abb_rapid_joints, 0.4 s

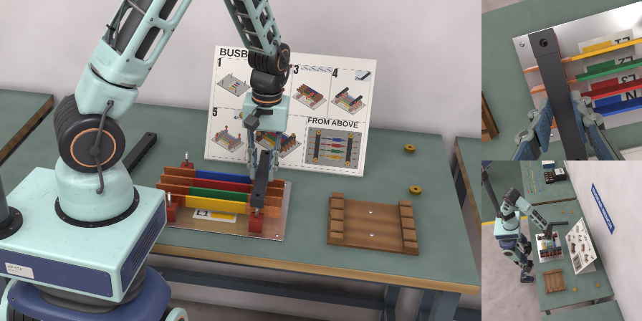R joints 55 27 23 121 -19 34 -24, 361 -237 110, 0 -1 -100, -10 99 -1, 27. Torso joints 430. Base. Camera -726 -442 860, 81 19 -55, 25 -97 3
MoveAbsJ [55.2,27.4,23.0,121.5,-19.1,34.2,-24.5], vmax, fine, tool0;
g_MoveTo 27.3;
Set_torso [430.4];
Set_base [0.0,0.0,0.0];

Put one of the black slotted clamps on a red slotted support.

MoveAbsJ [54.9,28.0,22.6,121.7,-19.5,33.3,-24.1], vmax, fine, tool0;
g_MoveTo 16.0;
Set_base [-0.2,0.1,0.0];
